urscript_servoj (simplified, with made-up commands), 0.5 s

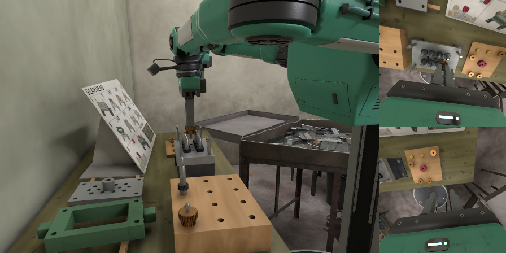R joints 108 67 -95 131 -77 94 -116, 421 -290 1048, 1 1 -100, 0 -100 -1, 36. L joints 97 17 -94 103 -84 87 -97, 505 -25 985, 0 0 -100, -6 -100 0, 6. Torso joints 611. Camera 617 655 1141, -16 -96 -24, -99 17 -4
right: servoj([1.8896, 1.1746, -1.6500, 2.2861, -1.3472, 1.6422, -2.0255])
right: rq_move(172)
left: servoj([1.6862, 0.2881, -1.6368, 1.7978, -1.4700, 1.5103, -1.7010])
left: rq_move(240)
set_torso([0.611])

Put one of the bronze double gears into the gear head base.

right: servoj([1.8894, 1.1755, -1.6500, 2.2864, -1.3473, 1.6417, -2.0262])
left: servoj([1.6785, 0.2898, -1.6425, 1.8021, -1.4808, 1.5024, -1.6984])
left: rq_move(255)
